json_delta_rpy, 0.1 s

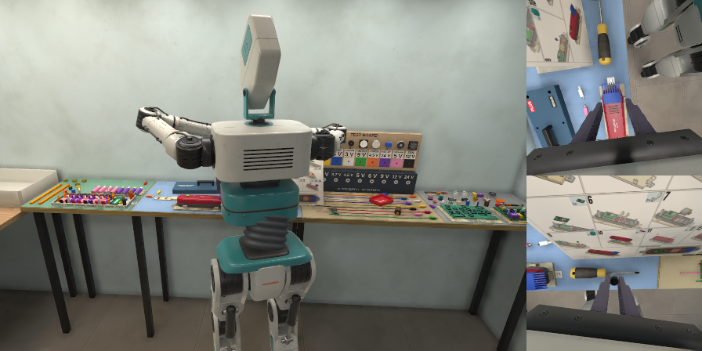R 320 -131 104, 0 0 -100, -45 -89 0, 18. L 376 97 107, 0 1 -100, -96 27 1, 53. Base. Camera -1041 291 712, 90 -25 -35, -26 -96 2

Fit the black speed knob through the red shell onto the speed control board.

{"right": {"position": {"x": 0.7, "y": 0.8, "z": -0.1}, "grip": 0.00}, "base": {"forward": 0.0, "left": 0.0, "turn_left": 2.2}}
